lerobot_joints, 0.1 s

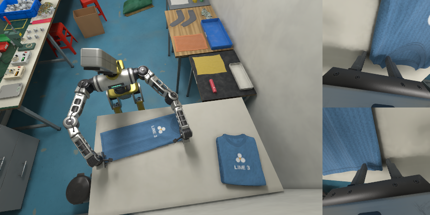R joints 90 25 -109 51 -73 85 -66, 554 -229 807, -17 0 -98, 98 0 -17, 55. L joints 73 34 -62 38 -112 100 -89, 549 392 805, -18 -1 -98, -98 -1 18, 55. Torso joints 332. Base. Camera 868 181 1981, -47 9 -88, 27 96 -4
{"right_j1.pos": 90.4, "right_j2.pos": 24.8, "right_j3.pos": -109.2, "right_j4.pos": 51.5, "right_j5.pos": -73.4, "right_j6.pos": 84.5, "right_j7.pos": -65.7, "right_grip.pos": 50, "left_j1.pos": 73.1, "left_j2.pos": 34.2, "left_j3.pos": -62.2, "left_j4.pos": 37.6, "left_j5.pos": -112.4, "left_j6.pos": 99.7, "left_j7.pos": -89.5, "left_grip.pos": 50, "t1.pos": 331.7, "forward.pos": 0.0, "left.pos": 0.0, "turn_left.pos": 0.0}

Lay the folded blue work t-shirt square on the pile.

{"right_j1.pos": 90.8, "right_j2.pos": 25.4, "right_j3.pos": -109.1, "right_j4.pos": 52.3, "right_j5.pos": -73.5, "right_j6.pos": 84.3, "right_j7.pos": -65.5, "right_grip.pos": 50, "left_j1.pos": 73.4, "left_j2.pos": 34.4, "left_j3.pos": -62.2, "left_j4.pos": 38.1, "left_j5.pos": -112.3, "left_j6.pos": 100.2, "left_j7.pos": -89.3, "left_grip.pos": 50, "t1.pos": 331.7, "forward.pos": 0.0, "left.pos": 0.0, "turn_left.pos": 0.0}
